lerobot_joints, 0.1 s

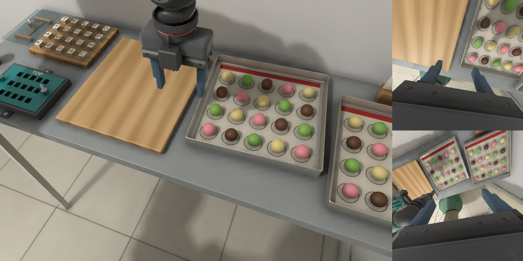R joints 129 51 -100 95 -64 108 -134, 725 -326 415, 0 0 -100, 0 -100 0, 110. L joints 109 20 -98 107 -74 83 -84, 653 -104 130, 0 0 -100, 18 -98 0, 70. Torso joints 482. Camera 320 -319 526, 51 28 -81, 47 -88 -1
{"right_j1.pos": 128.8, "right_j2.pos": 50.7, "right_j3.pos": -99.7, "right_j4.pos": 94.7, "right_j5.pos": -63.9, "right_j6.pos": 108.0, "right_j7.pos": -133.9, "right_grip.pos": 100, "left_j1.pos": 108.7, "left_j2.pos": 19.8, "left_j3.pos": -98.4, "left_j4.pos": 107.3, "left_j5.pos": -74.1, "left_j6.pos": 83.1, "left_j7.pos": -84.2, "left_grip.pos": 64, "t1.pos": 482.1}

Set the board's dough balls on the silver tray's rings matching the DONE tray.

{"done": true}
